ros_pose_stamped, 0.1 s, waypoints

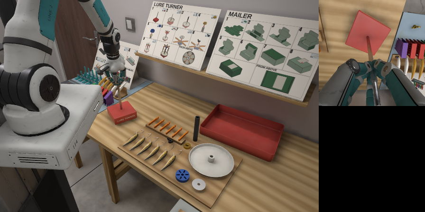R 134 524 1042, -2 17 -98, -14 98 17, 5, tips 0 -7 145, 8 -2 149, 7 9 146, -8 10 147, -9 -2 147. Base. Camera 420 -452 1561, -6 83 -56, 100 7 -1
pose: {position: {x: 0.1342, y: 0.5244, z: 1.0420}, orientation: {x: 0.070, y: -0.994, z: -0.087, w: 0.006}}
gripper: {position: 0.0050}
thumb: {thumb_x: 0.0000, thumb_y: -0.0073, thumb_z: 0.1455}
index: {index_x: 0.0085, index_y: -0.0018, index_z: 0.1489}
middle: {middle_x: 0.0070, middle_y: 0.0094, middle_z: 0.1462}
ring: {ring_x: -0.0079, ring_y: 0.0095, ring_z: 0.1466}
little: {little_x: -0.0091, little_y: -0.0020, little_z: 0.1472}
base: {forward: 0.0000, left: 0.0000, turn_left: 0.000}

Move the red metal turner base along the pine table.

pose: {position: {x: 0.1342, y: 0.5235, z: 1.0462}, orientation: {x: 0.067, y: -0.994, z: -0.090, w: 0.007}}
gripper: {position: 0.0309}
thumb: {thumb_x: 0.0000, thumb_y: 0.0187, thumb_z: 0.1244}
index: {index_x: -0.0329, index_y: 0.0105, index_z: 0.1090}
middle: {middle_x: -0.0153, middle_y: -0.0209, middle_z: 0.1133}
ring: {ring_x: 0.0168, ring_y: -0.0203, ring_z: 0.1136}
little: {little_x: 0.0289, little_y: 0.0101, little_z: 0.1109}
base: {forward: -0.0002, left: -0.0006, turn_left: 0.001}
